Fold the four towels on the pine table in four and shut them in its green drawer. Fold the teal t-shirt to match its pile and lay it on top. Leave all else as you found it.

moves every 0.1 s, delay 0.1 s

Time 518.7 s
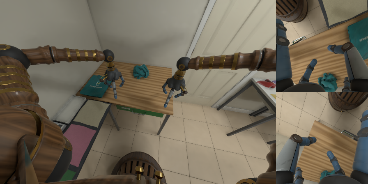C549 R566646370500600500414500552060t500460679i646500657m500540679r360500663e637535304 L448646395500600500401500484060t500540679i644500660m500460679r354500658e367548335 E511549

B538511500
B540512500
B543513501
B545513501
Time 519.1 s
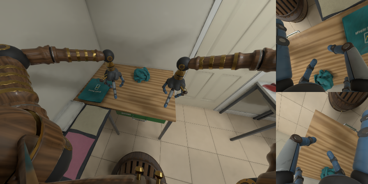C549 R566646370500600500414500552060t500460679i646500657m500540679r360500663e637535304 L448646395500600500401500484060t500540679i644500660m500460679r354500658e366547335 E511549

B545514500
B545514500
B545513500
B544512501
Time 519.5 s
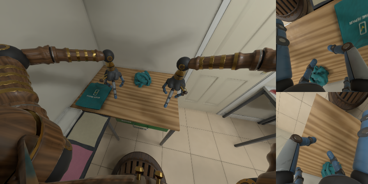C549 R566646369500600500414500552060t500460679i646500657m500540679r360500663e637535303 L448646394500600500401500484060t500540679i644500660m500460679r354500658e367547334 E511549

B542512501
B540512500
B537511500
B534510501
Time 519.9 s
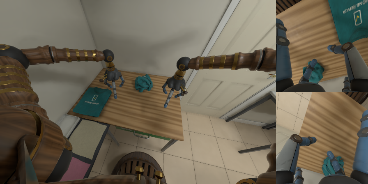C549 R566646369500600500414500552060t500460679i646500657m500540679r360500663e637535303 L448646394500600500401500484060t500540679i644500660m500460679r354500658e366547334 E511549

B530509501
B526508500
B522507500
B517505500
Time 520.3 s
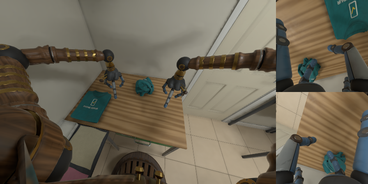C549 R566646369500600500414500552060t500460679i646500657m500540679r360500663e637535303 L448646394500600500401500484060t500540679i644500660m500460679r354500658e366547334 E511549

B511503500
B506502500
hold
hold
